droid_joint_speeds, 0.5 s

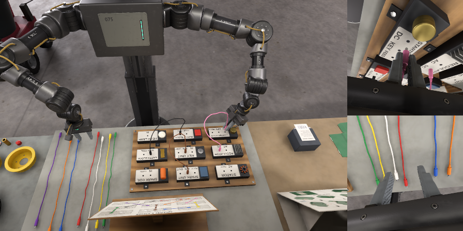R joints 94 29 -124 106 -58 -5 -22, 481 -235 140, 0 0 -100, 12 -99 0, 44. L joints 77 75 -117 89 -34 20 37, 423 499 91, 16 -43 -89, 94 35 0, 10. Torso joints 907. Base. Camera 1060 174 1032, -61 3 -79, 5 100 0

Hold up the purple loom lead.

[-0.27, 0.58, 0.05, -0.37, 0.11, -0.02, -0.90, 0.60, -0.02, 0.00, 0.03, 0.00, -0.01, -0.01, 0.00, 1.00, 0.001, 0.000, 0.000, 0.000]
